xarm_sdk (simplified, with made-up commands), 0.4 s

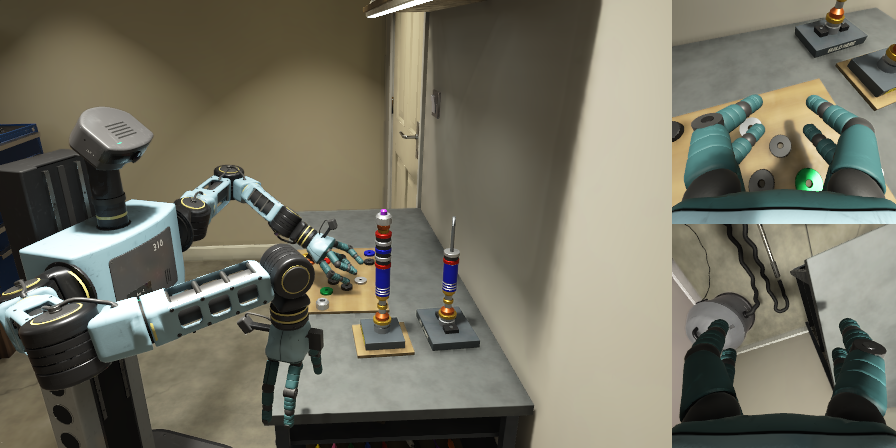R 529 -173 108, 0 0 -100, 0 100 0, 112, tips 19 -66 131, 19 66 131, -19 66 131, -19 -66 131. L 476 351 69, 84 0 -54, 0 -100 0, 44, tips 19 31 131, 19 -30 131, -19 -30 131, -19 31 131. Base. Camera 810 -774 658, -30 88 -36, 95 31 -2
right.set_servo_cartesian([529.0, -172.9, 108.4, 180.0, -0.2, -180.0])
right.set_gripper_position(850)
right.move_thumb(18.6, -65.8, 131.2)
right.move_index(18.6, 65.7, 131.2)
right.move_middle(-18.6, 65.7, 131.2)
right.move_ring(-18.6, -65.7, 131.2)
left.set_servo_cartesian([476.1, 351.1, 69.0, -179.5, -57.1, -0.5])
left.set_gripper_position(338)
left.move_thumb(18.6, 30.5, 131.2)
left.move_index(18.6, -30.1, 131.3)
left.move_middle(-18.6, -30.4, 131.3)
left.move_ring(-18.6, 30.8, 131.1)
base.move(0.0, 0.0, 0.0)

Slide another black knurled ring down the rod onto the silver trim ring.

right.set_servo_cartesian([529.4, -173.1, 108.1, 180.0, -0.2, -180.0])
left.set_servo_cartesian([464.5, 356.1, 59.6, -179.7, -56.3, 1.2])
left.set_gripper_position(342)
left.move_thumb(18.6, 30.7, 131.3)
left.move_index(18.6, -29.8, 131.2)
left.move_middle(-18.6, -31.0, 131.5)
left.move_ring(-18.6, 31.2, 131.0)
base.move(-0.1, 0.1, 0.0)
